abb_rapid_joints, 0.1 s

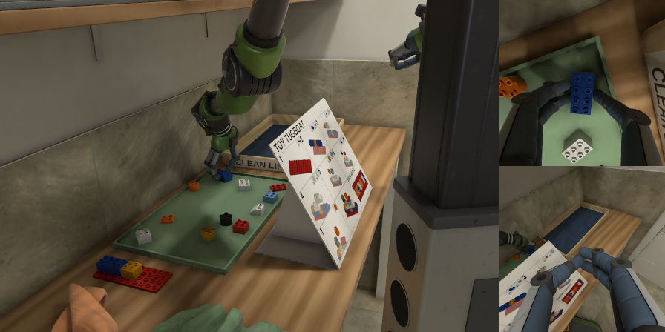R joints -2 -16 138 55 -80 67, 480 -86 371, 79 26 -56, 27 -96 -6, 0, tips 0 -4 145, 12 4 146, -12 5 146. L joints 20 28 43 40 -56 86, 642 378 31, 11 14 -98, 62 -78 -4, 31, tips 0 25 145, 12 -25 146, -12 -23 147. Torso joints 832. Base. Camera -579 347 544, 93 -4 -38, -6 -100 -4
T_ROB_R: MoveAbsJ [-1.8,-16.4,138.3,54.8,-79.7,67.5], vmax, fine, tool0;
T_ROB_R: g_MoveTo 0.0;
T_ROB_R: Set_thumb [0.0,-4.0,144.6];
T_ROB_R: Set_index [11.5,4.4,146.2];
T_ROB_R: Set_middle [-11.5,5.1,146.0];
T_ROB_L: MoveAbsJ [20.1,28.3,42.8,40.2,-56.1,85.9], vmax, fine, tool0;
T_ROB_L: g_MoveTo 31.3;
T_ROB_L: Set_thumb [0.0,24.5,145.3];
T_ROB_L: Set_index [11.5,-25.0,146.2];
T_ROB_L: Set_middle [-11.5,-22.8,146.7];
Set_torso [831.9];
Set_base [0.0,0.0,0.0];

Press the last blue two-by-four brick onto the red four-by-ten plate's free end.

T_ROB_R: MoveAbsJ [-1.8,-16.3,138.1,54.7,-79.7,67.5], vmax, fine, tool0;
T_ROB_R: Set_thumb [0.0,-2.8,144.2];
T_ROB_R: Set_index [11.5,4.0,146.1];
T_ROB_R: Set_middle [-11.5,3.7,145.8];
T_ROB_L: MoveAbsJ [20.1,28.5,42.4,40.3,-55.9,85.7], vmax, fine, tool0;
T_ROB_L: g_MoveTo 24.7;
T_ROB_L: Set_thumb [0.0,22.5,145.3];
T_ROB_L: Set_index [11.5,-21.7,147.0];
T_ROB_L: Set_middle [-11.5,-17.8,146.7];
Set_base [-0.1,0.0,0.0];
